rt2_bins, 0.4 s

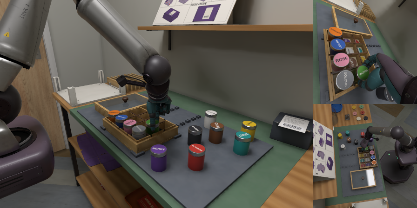R 471 -74 80, -4 -1 -100, 70 71 -3, 40, tips 15 17 124, 24 73 125, 7 71 125, -10 43 56, -22 42 51. Base. Camera 93 -549 394, 59 72 -37, 77 -64 -1

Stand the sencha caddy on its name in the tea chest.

0 128 128 127 128 128 128 187 128 128 128 128 128 128 128 128 128 128 128 128 128 128 128 128 128 128
